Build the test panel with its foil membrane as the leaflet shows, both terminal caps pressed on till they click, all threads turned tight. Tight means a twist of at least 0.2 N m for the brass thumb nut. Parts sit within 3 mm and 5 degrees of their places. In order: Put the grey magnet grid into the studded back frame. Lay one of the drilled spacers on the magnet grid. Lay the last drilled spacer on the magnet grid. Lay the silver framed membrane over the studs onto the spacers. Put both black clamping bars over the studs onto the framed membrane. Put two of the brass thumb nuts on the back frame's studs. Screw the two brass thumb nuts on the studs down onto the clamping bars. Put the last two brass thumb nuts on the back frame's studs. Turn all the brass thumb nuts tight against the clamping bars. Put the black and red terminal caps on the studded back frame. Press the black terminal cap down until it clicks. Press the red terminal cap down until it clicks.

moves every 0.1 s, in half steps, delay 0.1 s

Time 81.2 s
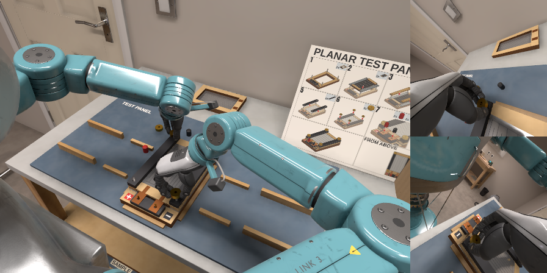C541 R483633350500600500401500516017t516532623i524563625m506564624e553582293 L476635404500600501535501406016t515468624i524436625m506438624e415575382

R497500501500402500500e455506572 L499502502498614499500e401482535
R500500500500402500500t500515496 L499502502500614500500
R502500501501406498500 L499502502500614500500e408496520
R500500500501436498500 L499502502500608500500
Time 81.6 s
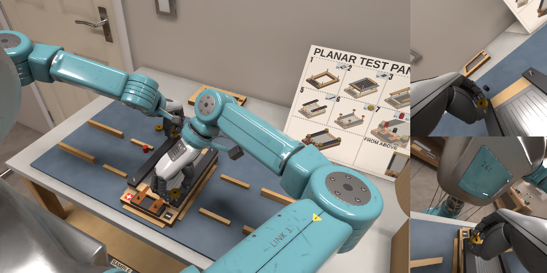C541 R482632350499600500419499442017t516532624i524563625m506564624e542585311 L475635405500600500448500415016t515469624i524437625m506438624e391571390

R499500502501472498500 L499502502498600499500e445494506
L499502502498592499500
L501502503500584500500
L501502503501576498500
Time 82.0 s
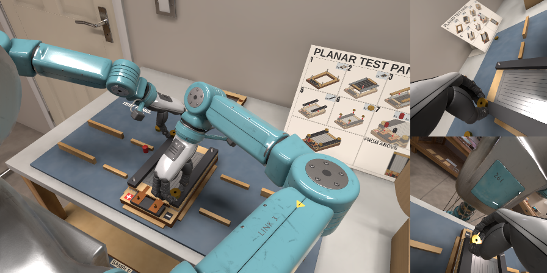C541 R482632350500600500427500432017t516532624i524563625m506564624e539584313 L475635405499600500406499466016t516468624i524436625m506438624e382571391

L501502503500576500500
L501502503500578500500
L502502501500580500500e535566496
L502502501498562499500
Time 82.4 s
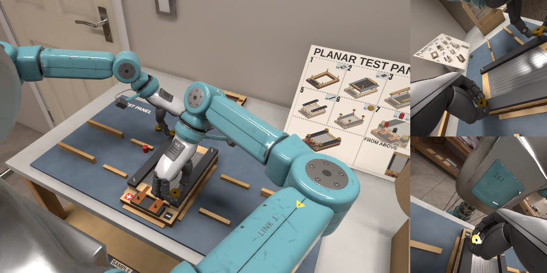C541 R482632350500600500427500432017t516532624i524563625m506564624e539584313 L476635405500600501402500520016t516468624i524436625m506439624e385581391

L500502500498530499500
hold
hold
Lt499487496i499508498m500504499
R499502497 L497502492499498502500t500494498i499504499m500502499
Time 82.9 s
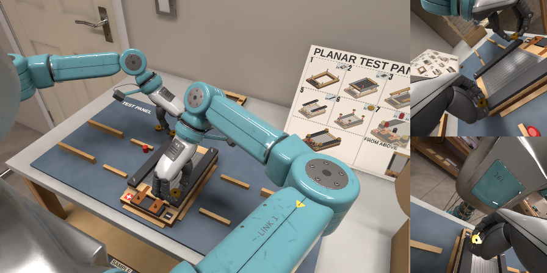C541 R482632350500600500426500432017t516532624i524563625m506564624e539584313 L476635405501600500406501533016t516468624i524436625m506438624e387584390

R499504493 L495500487500492500500t501500500i499500500m500500499
R499506493 L495490487500470500500t501501500i500499500m500500499
R499506493 L496480489499446502500t501501500i500498500m500499500
R498508495 L498478495500428500500t501501500i501497500m500499500
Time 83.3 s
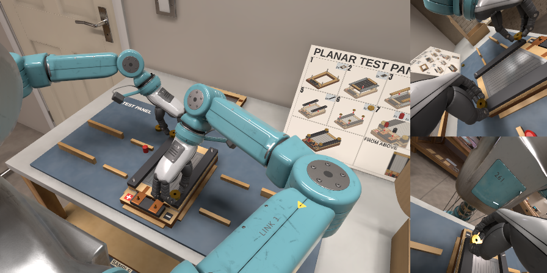C541 R482633349500600500426500432017t516532624i524563625m506564624e540585313 L475634404500600500402500519021t516471624i523435625m506435625e383580391

R499508497 L499484497500420500500t500503500i500496500m500499499
R500510500 L500492500498416499500t500505500m500496500e491478500
R500512500 L502496501498414499500t500505500i500498500m500496500
R500512500500504500500 L502500501501410498500t500503500m500497501
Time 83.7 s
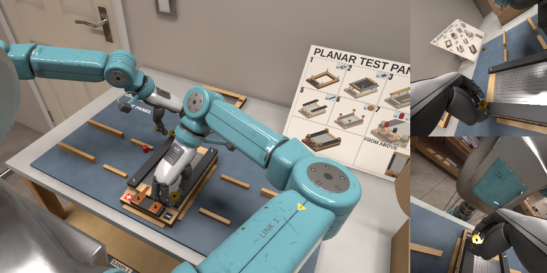C541 R482634348500600500426500432016t516532624i524563624m506564624e540586312 L475631403499600500407499463028t516474624i524431625m506432624e381575391

R502510501500520500500t500516494i499495499m500492498 L503500499501404498500i500499500
R502510501500544500500e527500468 L504500502500398500500
R502508501500576500500e544498445 L504500502500396500500
R503508499500602500500e555496426 L502500501500394500500t499501500
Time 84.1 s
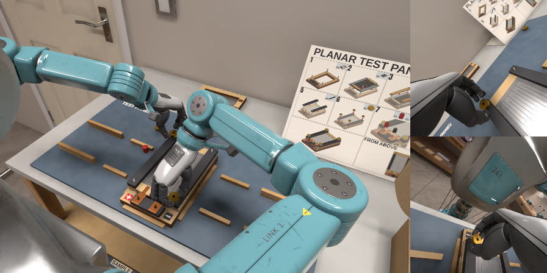C541 R482635348500600500414500449015t516534623i524563625m506565625e545585306 L475631403500600500452500412031t516476624i524430625m506430625e392574390

R501500498499614502500t501508498i499495499e555490417 L502500501500394500500
R498498499501612503500t500503500 L500500500500398500500
R496498498501604503500t500503500i500496499m500498500 L500500500500406500500
R498500499499594502500t500505499i500496499m500497500 L501502498499414502500e575500464
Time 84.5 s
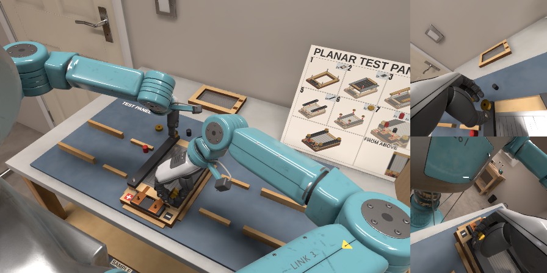C541 R482636348501600500401501517000t517545620i523557624m506556622e553584294 L475631404501600500516500401032t515477624i524430625m506430625e406576386

R498500499499590502500t500503499e513500471 L501504498499420502500e572492462
R498500499500590500500t500501500i500498500m500498500e506530481 L499502502502422501500
R498502499500592500500t500497501i500499500m500499500 L499508502500426500500
R500502500500600500500t499495503i500501501m500500501 L500516500500440500500
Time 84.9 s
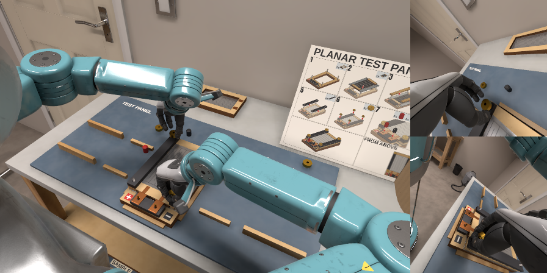C541 R482636348501600500438500579000t516546621i523556624m506556624e556586287 L475632404500600500574500432032t515477624i524430625m506430625e424578376

R500502500500608500500t499494503m500500501 L501524498500456500500
R500502500500614500500t500495502i500502501m500500501 L500518500500476500500
R499502502500616500500t500496501e434530600
R497500501500616500500m500500499e422496610 L499502502
